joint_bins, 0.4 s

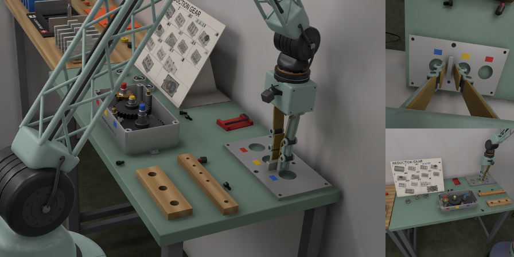R joints 77 33 110 0 38 12, 192 -691 35, 0 1 -100, 100 2 0, 25. Torso joints 26. Base. Camera -1006 161 869, 80 -39 -46, -41 -91 5

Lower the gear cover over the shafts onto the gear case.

128 128 128 128 128 128 0 128 128 128 128
